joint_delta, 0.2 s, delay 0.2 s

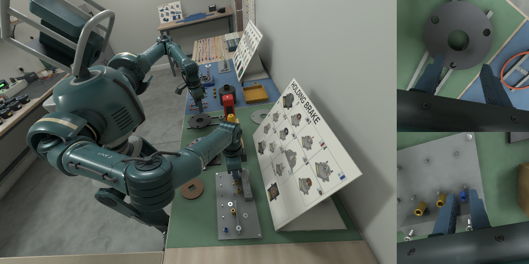R joints 92 23 -111 90 -88 69 -120, 476 -83 32, 1 0 -100, -11 99 0, 19. L joints 101 80 -113 138 -97 81 -95, 296 290 88, 0 0 -100, -44 90 0, 53. Torso joints 418. Base. Camera 526 -527 637, -24 73 -64, 97 14 -20

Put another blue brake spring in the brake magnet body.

R500500500500500499500481
